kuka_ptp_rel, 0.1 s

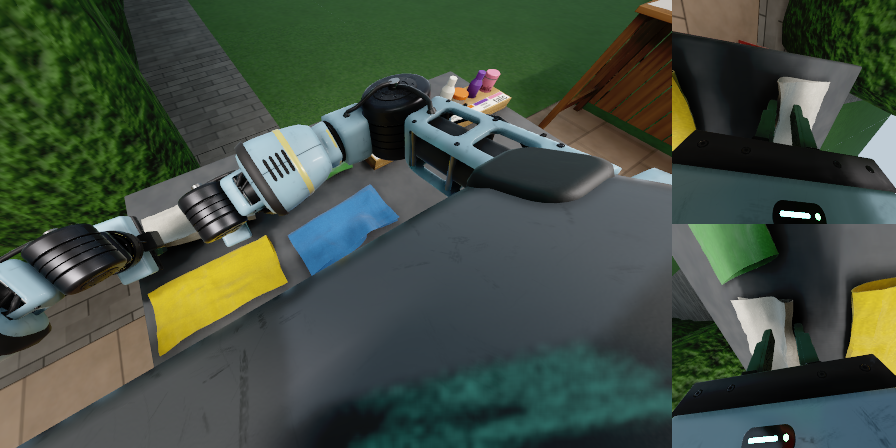R joints 106 9 -100 98 45 -82 8, 529 27 827, 53 0 -85, -85 4 -53, 29. L joints 103 47 -95 115 42 -71 -14, 552 200 830, 55 0 -84, 84 -4 54, 20. Torso joints 398. Base. Head -31 61. Camera 173 -34 1284, 42 -25 -87, -52 -85 0

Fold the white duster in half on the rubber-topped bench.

R: GRIP(32.4)
L: GRIP(32.3)
